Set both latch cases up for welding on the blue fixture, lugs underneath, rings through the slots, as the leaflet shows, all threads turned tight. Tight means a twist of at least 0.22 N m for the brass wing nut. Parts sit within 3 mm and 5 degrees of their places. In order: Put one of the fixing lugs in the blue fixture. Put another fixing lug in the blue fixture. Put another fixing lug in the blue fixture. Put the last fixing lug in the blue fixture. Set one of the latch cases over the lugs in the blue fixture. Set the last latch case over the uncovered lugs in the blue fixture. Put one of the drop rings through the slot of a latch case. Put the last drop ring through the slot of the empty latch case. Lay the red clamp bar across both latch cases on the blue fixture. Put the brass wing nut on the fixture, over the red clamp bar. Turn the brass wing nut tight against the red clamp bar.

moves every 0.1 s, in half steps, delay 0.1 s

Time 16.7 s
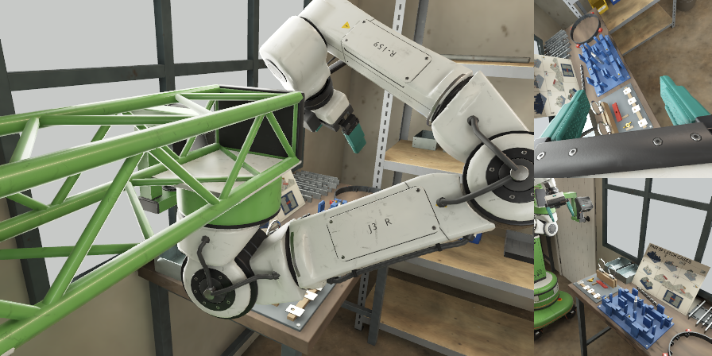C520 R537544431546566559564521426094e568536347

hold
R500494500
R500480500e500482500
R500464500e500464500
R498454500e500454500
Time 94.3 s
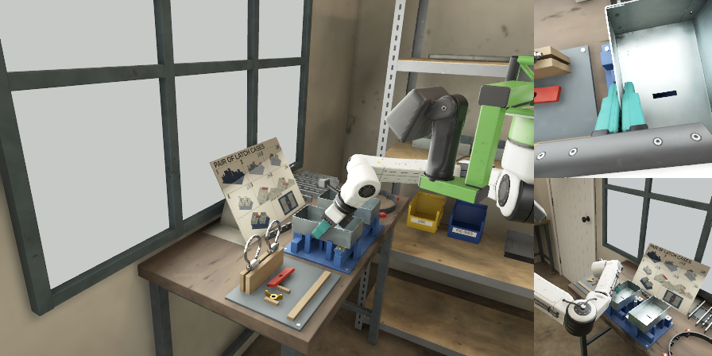C520 R542641510454584528553500585007e651590505

hold
hold
hold
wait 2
R500486500
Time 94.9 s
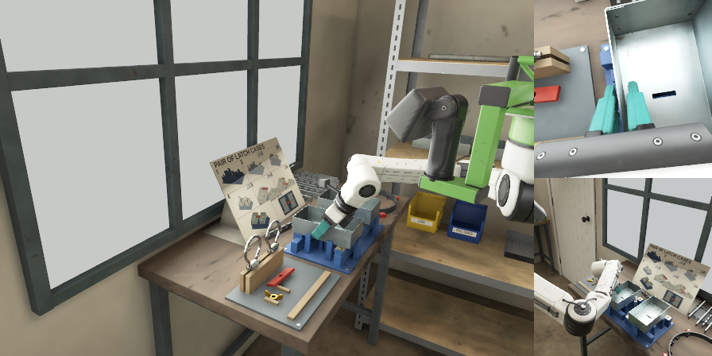C520 R543641510454584528552500585016e651590505

R500470500
R498446498
R498428498500502500500
R493424493500510500500
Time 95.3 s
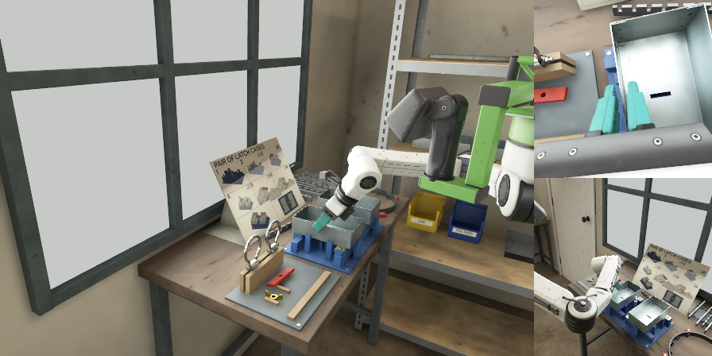C520 R542633510454584528553500585016e651586506

R485430488500518500500
R474444481500526500500
R469458476502534500500
R463476469502538500500
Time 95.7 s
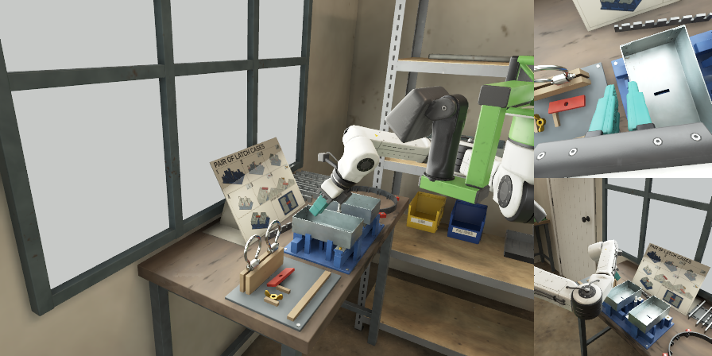C520 R539619507459584535565500576016e644577509

R460486465502540500503
R456494462502540500500
R454496462502540500504
R455500460502540500500
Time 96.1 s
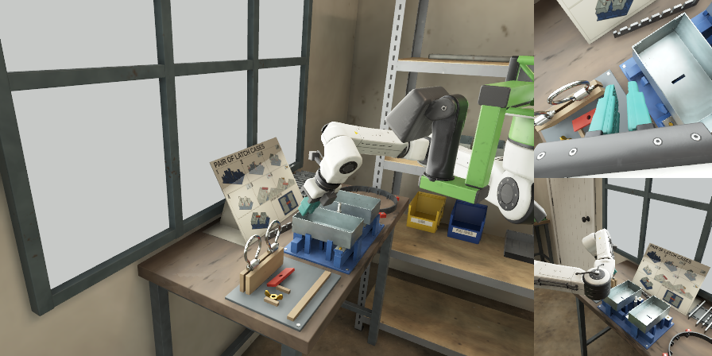C520 R530617500471584546584499554020e623573510

R455500460502540500500e392468477
R457500458500538500500e395442471
R456498460500538500503e400440464
R456498460502540500500e403448456
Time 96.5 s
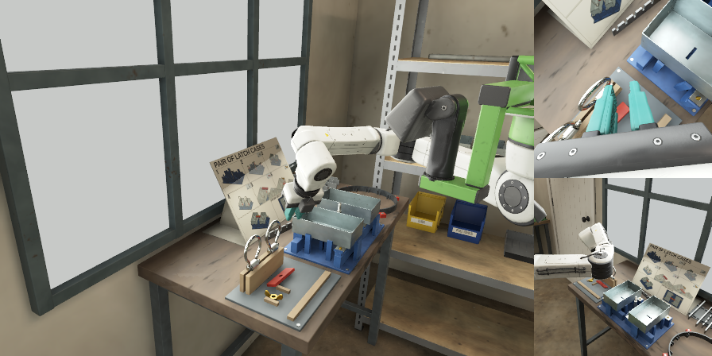C520 R520617491485583553596499528023e601566505

R457498458502540500500e406448448
R457498456500540500500e410454443
R455500458500538500503e415462437
R455500456502538500500e421468434
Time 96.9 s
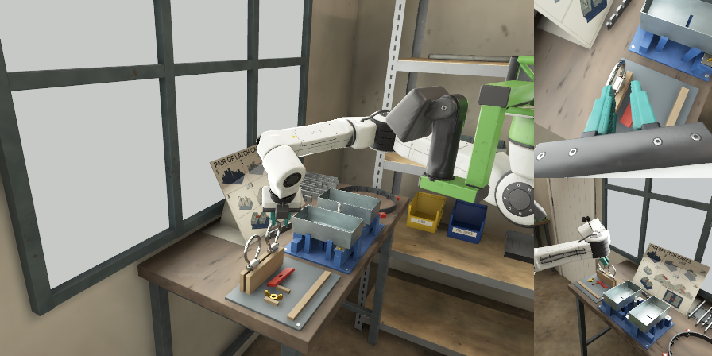C520 R510617481504583556600499495026e576554491

R457498456502540500500e424472428
R457498456502540500500e429478425
R455502456500538500500e433490423
R455504456500536502500e437502424
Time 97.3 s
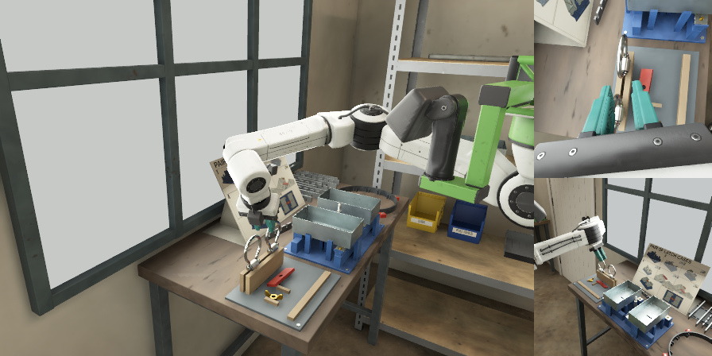C520 R501617473518582554595499470026e564550479

R459506459502534502503e444510427
R467506470502526500500e459514441
R478504479500516500500
R491504491500508500500
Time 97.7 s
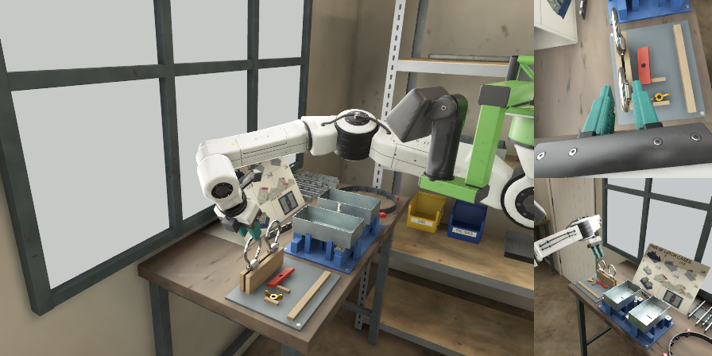C520 R493618466530582550586499449026e552551464

R499502496500502500503
hold
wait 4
R500498500
hold
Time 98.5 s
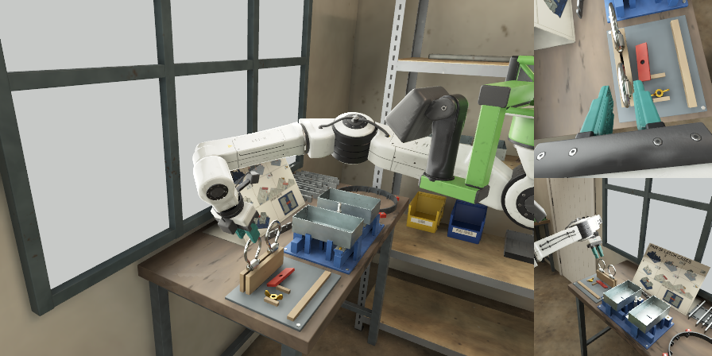C520 R492618465531582549585499448029e551553462

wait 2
R502502502
R503506504
R505512509500500502500
R507518511
R509520511
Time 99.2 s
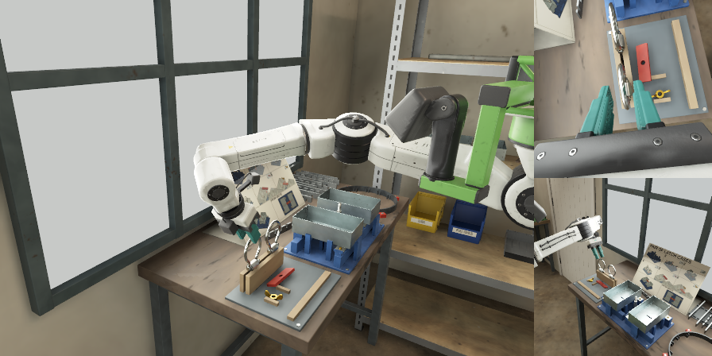C520 R493620466530582549585500448029e552553464

R509518511
R505512509500502500500
R503508506
R502504502
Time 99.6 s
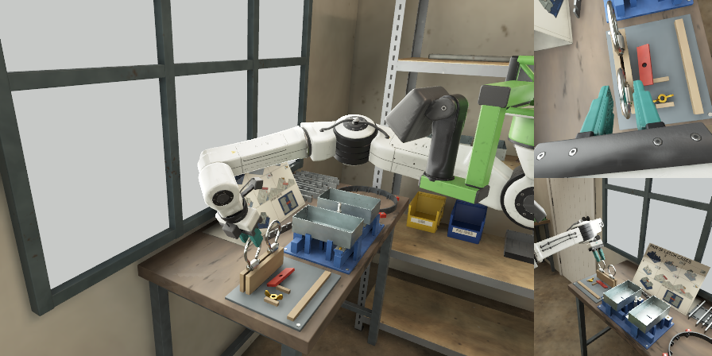C520 R495623468530582549585500447029e552555465

hold
hold
R500498500500500500471
hold
hold
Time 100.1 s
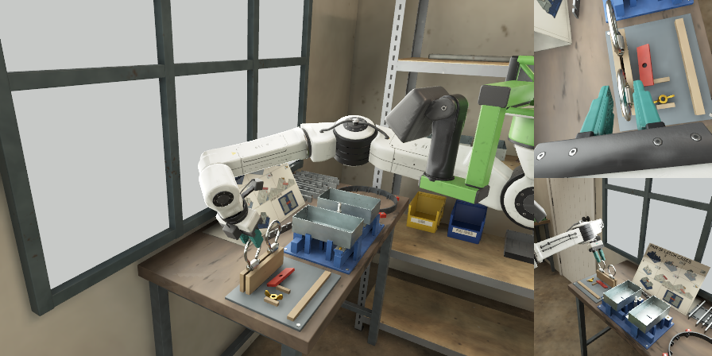C520 R495624468531582549585500447029e552555465

hold
hold
hold
hold
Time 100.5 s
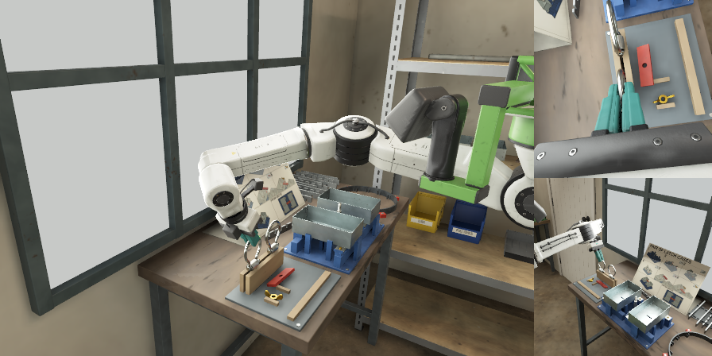C520 R495624468531582549585500447007e552555465

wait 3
R500490500
R500478500
R500458498
R500442498
R502428500
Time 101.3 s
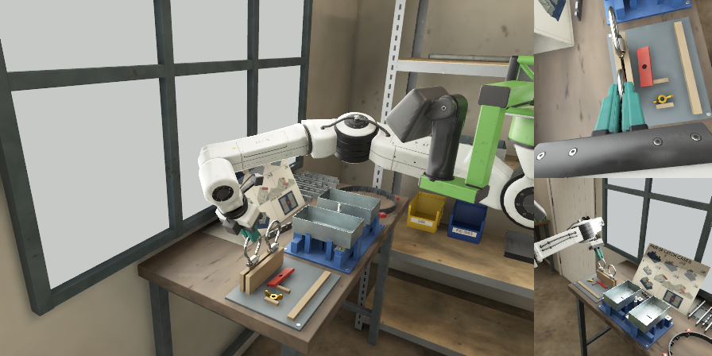C520 R495620468530582548585500447007e553552465

R502420500
R502410502
R505406507
R519418523
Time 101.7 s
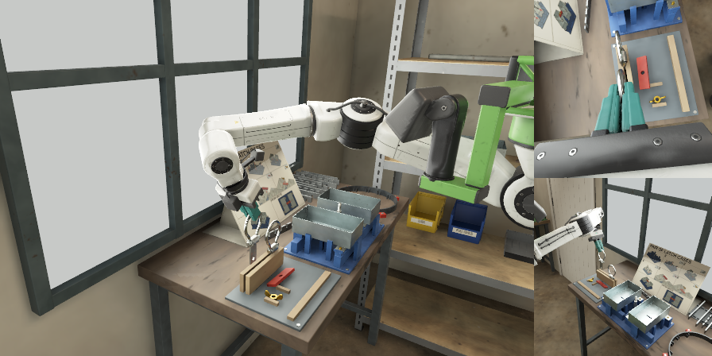C520 R495603468530582548585500447007e555543465

R537440541
R555468561
R569488575
R574498584
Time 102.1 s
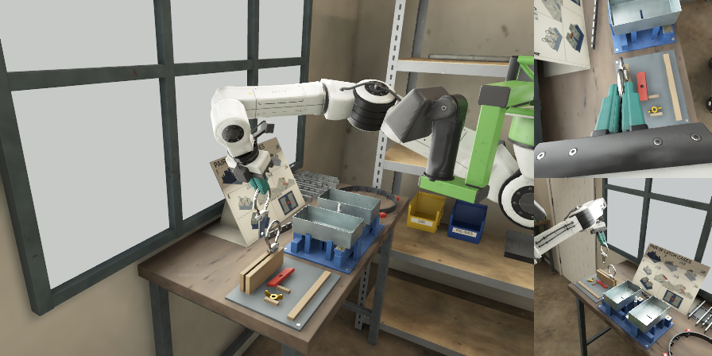C520 R502590477530582549585500447007e563534471

R576498584
R574498584
R576498584
R574498584
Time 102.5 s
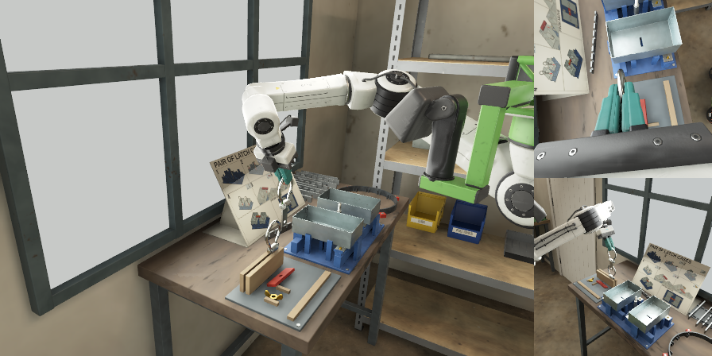C520 R518590494530582549585500447007e579530485

R574498584
R575498582
R576498584
R576498584
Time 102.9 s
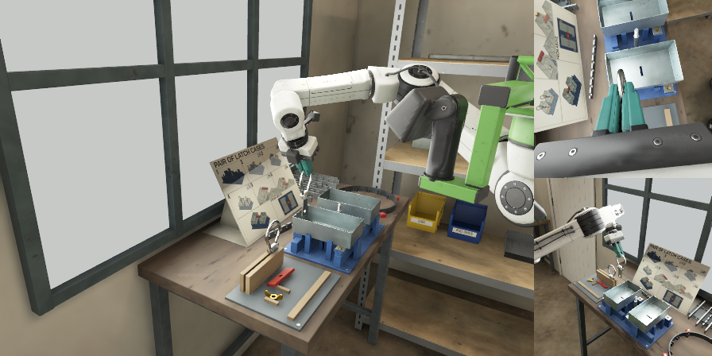C520 R534590512530582548585500447007e597527494

R574498584e577506528
R575498582e577518530
R574498584e576514523
R574498584
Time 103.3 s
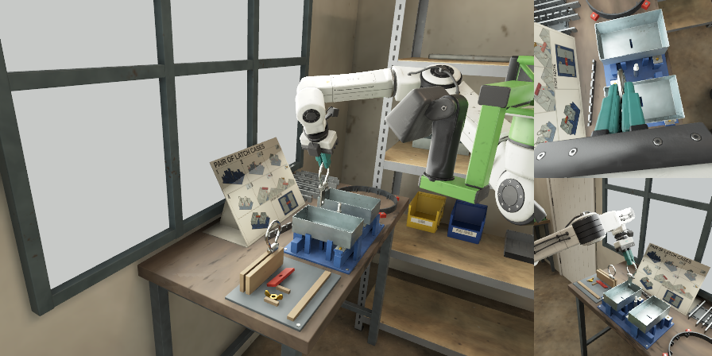C520 R550590530530582548585500447007e613528500

R574498584
R575502582e567524514
R571508577e563534516
R560526566
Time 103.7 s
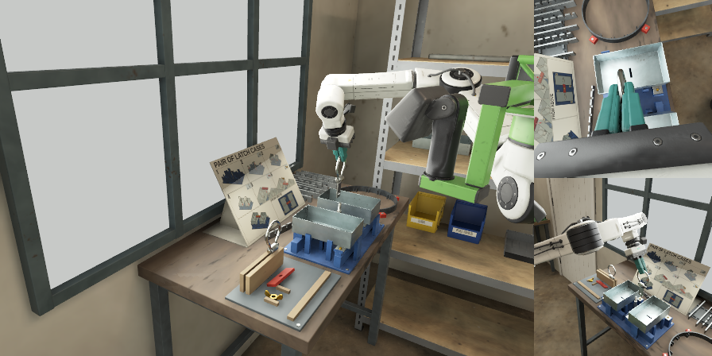C520 R566590548530582548585500447007e628530503

R548542552
R532560536
R518564520
R507550507
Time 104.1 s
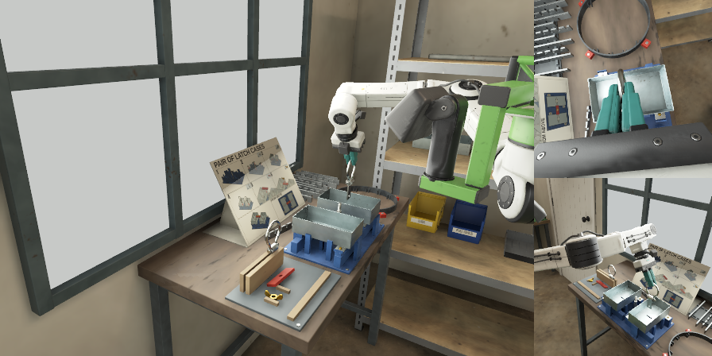C520 R577601560531582548585500447007e636539506

R502530500
R500514498
hold
hold
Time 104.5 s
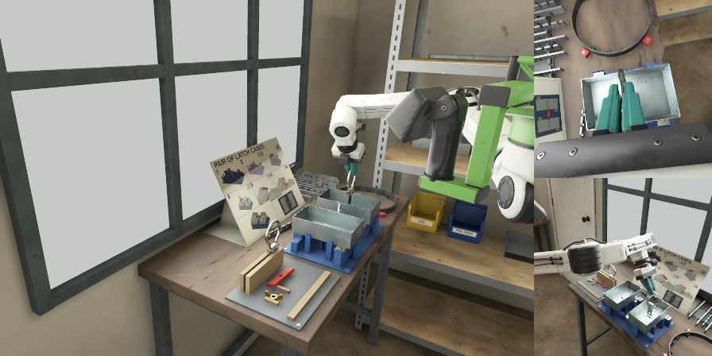C520 R578607561531582549585500447007e636541507

hold
R500502500
R500506500
R498510500
R498512498
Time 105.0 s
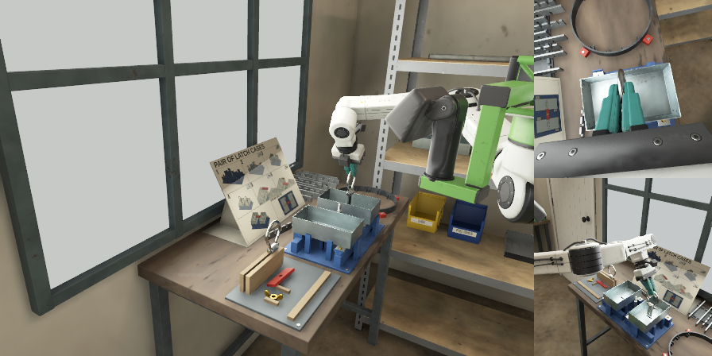C520 R578608561531582548585500447007e636542507

R498514498
R500512500
R500506500
R500504500
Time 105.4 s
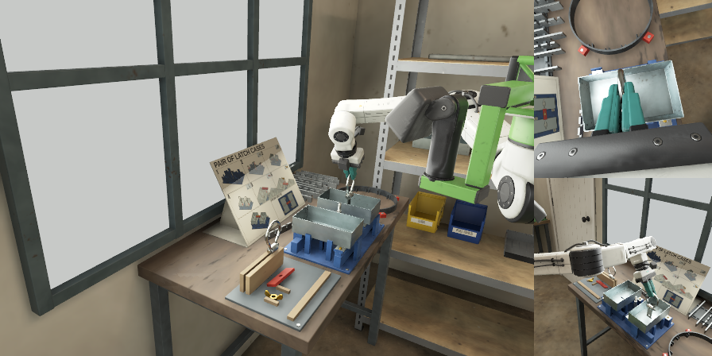C520 R577611561531582549585500447007e635543507

hold
hold
hold
R500502498
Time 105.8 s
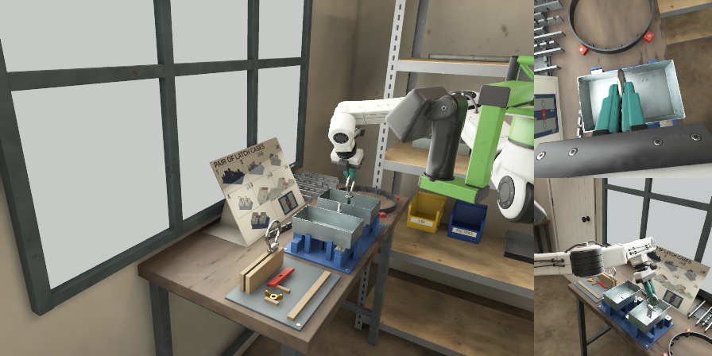C520 R577612561530582549585500447007e635544507

R500508498
R500518498
R500528500
R500534500
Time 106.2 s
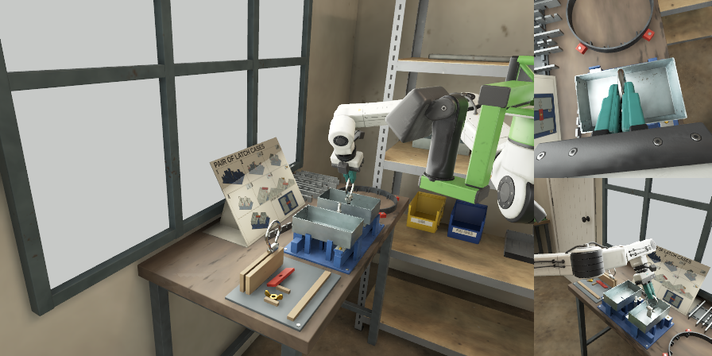C520 R577615561531582548585500447007e635545508

R500534500
R500530498
R500524498
R500514500
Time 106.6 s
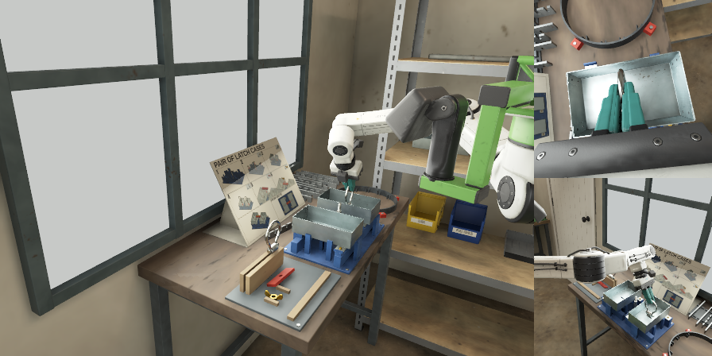C520 R577622561530582549585500447007e635549509

R500508500500500500517
hold
hold
hold
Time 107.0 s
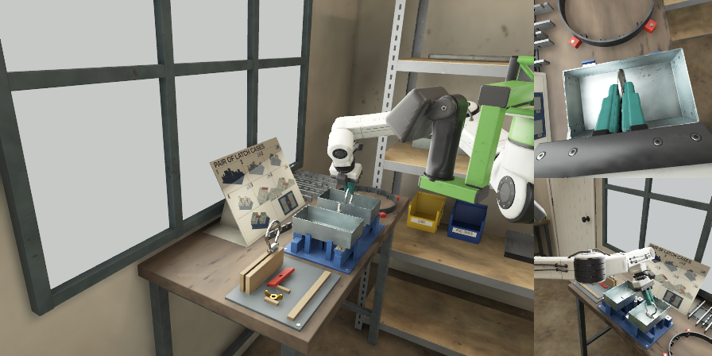C520 R577624561530582549585500447013e634550509

hold
hold
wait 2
R497492496
R494482487
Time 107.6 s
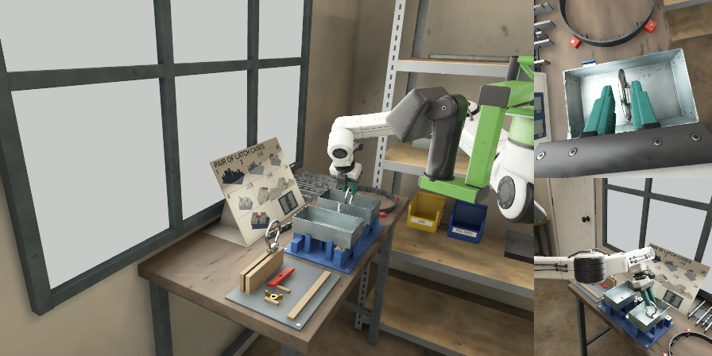C520 R577624561530582549585500447024e634550509

R481474474
R467470460
R447476443
R434486429
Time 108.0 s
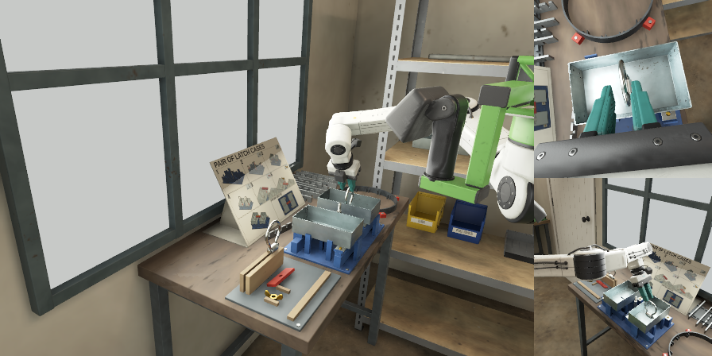C520 R573619556530582549585500447024e632547508

R427494423
R425494422
R423496420
R423498420
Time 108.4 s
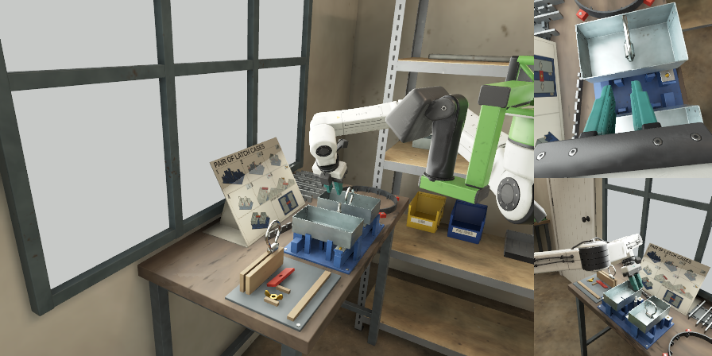C520 R558617540530582549585500447024e620546507

R423500420
R425500422
R425498422
R423498422500500502503
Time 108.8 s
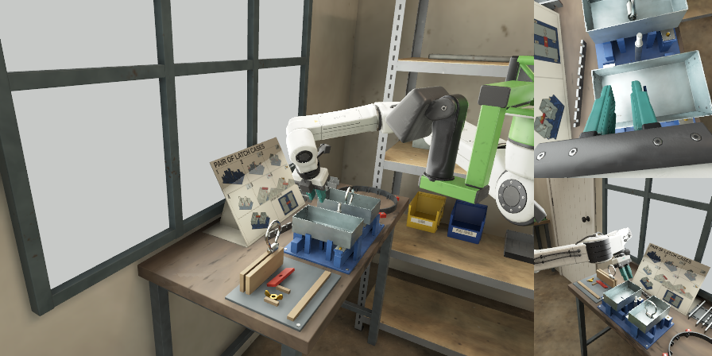C520 R540617521531582549585500447024e599548502

R423500420e416504464
R423500420500500500500e415492453
R425498422
R425498422e418502446
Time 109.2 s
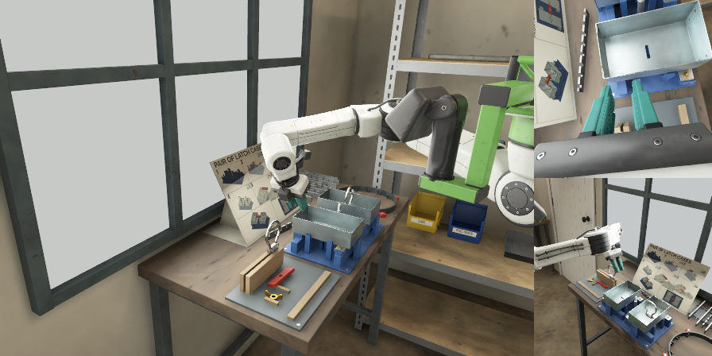C520 R525617506530582548585500447027e585548496

R428504427e424506444
R436506434
R455508452
R471506470
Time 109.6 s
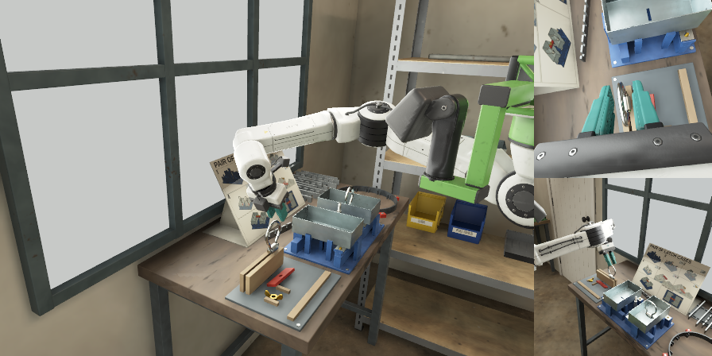C520 R510617491531582549585500447027e569549484

R487504488
hold
hold
hold
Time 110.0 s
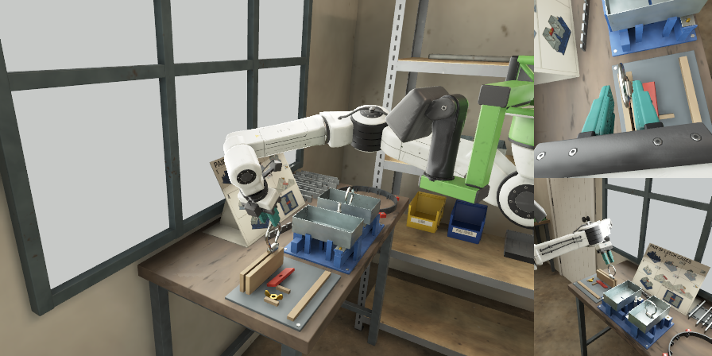C520 R506618487530582549585500447027e565551481

hold
R502502500
R504506502
R505512507
R507518511
R507520511
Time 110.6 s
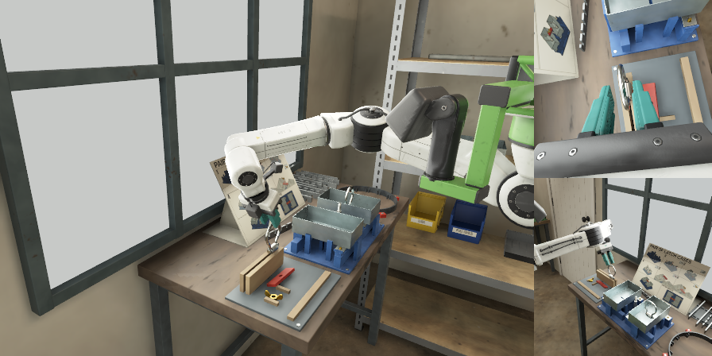C520 R507620488530582549585500447027e566552482

R507518511
R505514509
R505510507
R502504502500498500500
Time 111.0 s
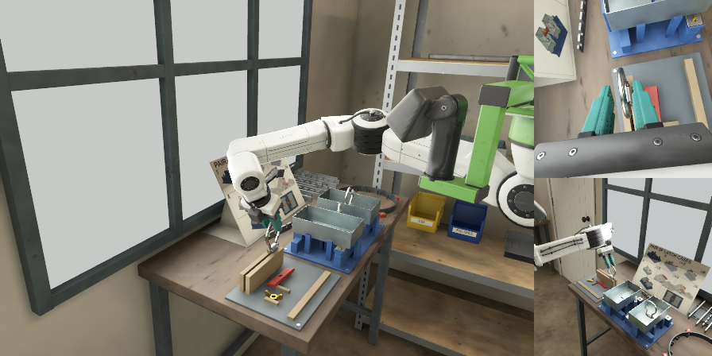C520 R508624490530582549585500447027e567553483

hold
hold
R500498500500500500473
hold
hold
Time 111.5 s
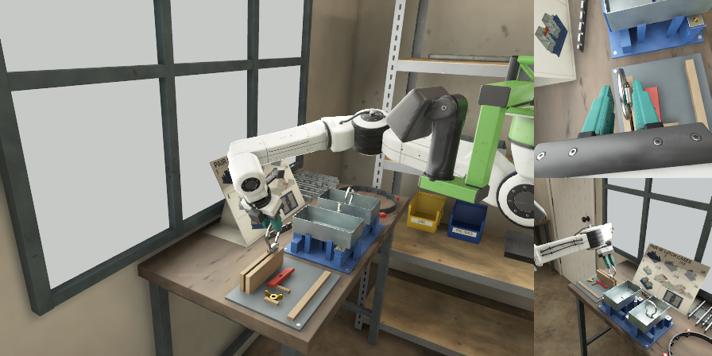C520 R508624490530582549585500448023e567554483

hold
hold
hold
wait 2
R502490498
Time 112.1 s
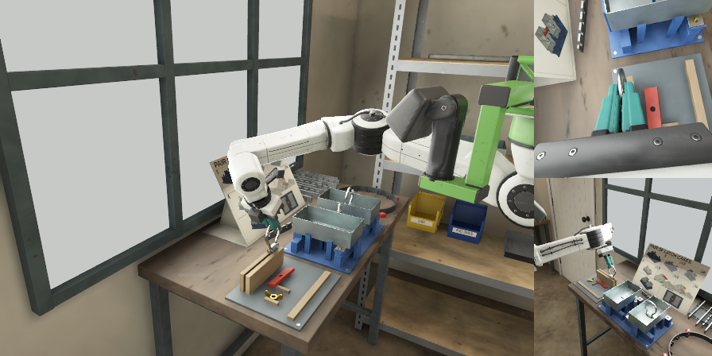C520 R508624490530582549585500447007e567554483

R502478498
R500460500
R500444500
R507432505
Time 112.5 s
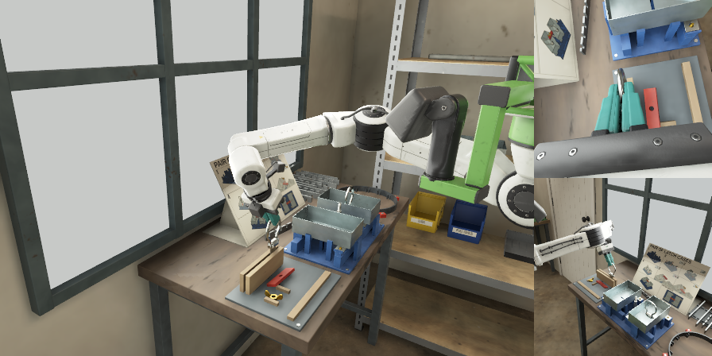C520 R508618490530582549585500448007e568551484

R517428510
R533426524
R550426534
R565434544
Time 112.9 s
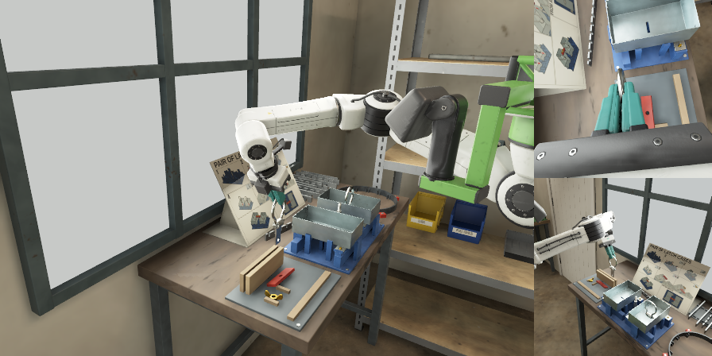C520 R515601495530582549585500448007e576539487

R573448549
R580466554
R587484559
R591494562
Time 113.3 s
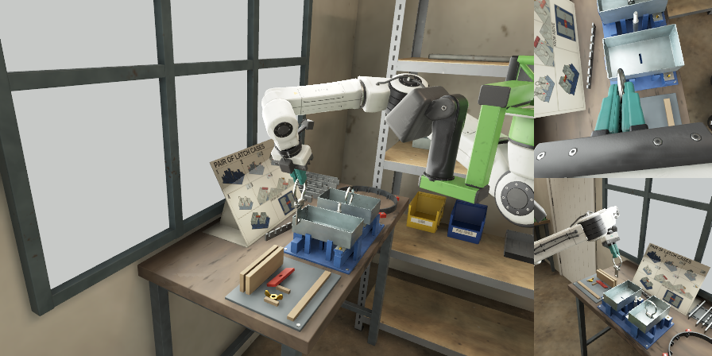C520 R532594506530582549585500448007e594532495

R589500561
R580512554
R567528544
R544546532
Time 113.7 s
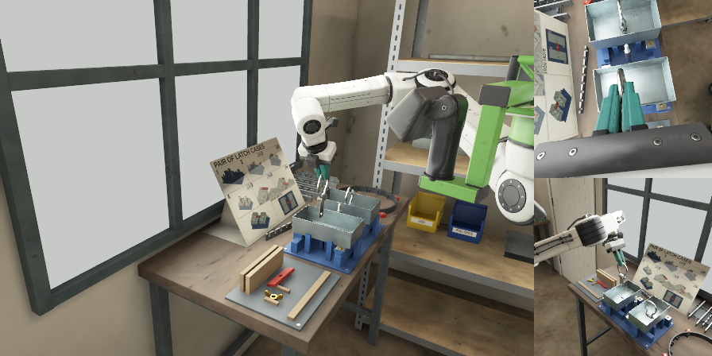C520 R547596517530582549585500448007e608530499

R526554517
R511546505
R504530500
hold
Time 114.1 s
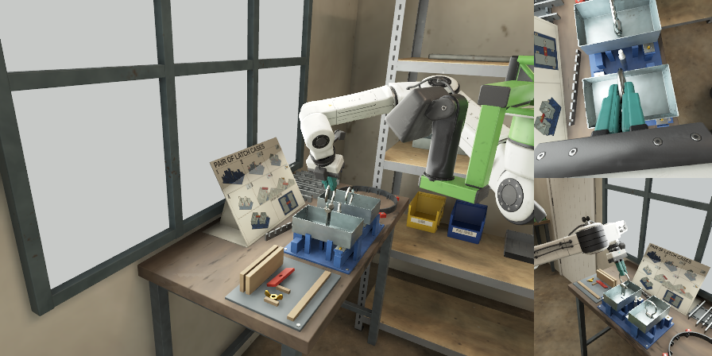C520 R553606520530582549585500448007e613534502

R498502500
hold
hold
R500504498
R500508498
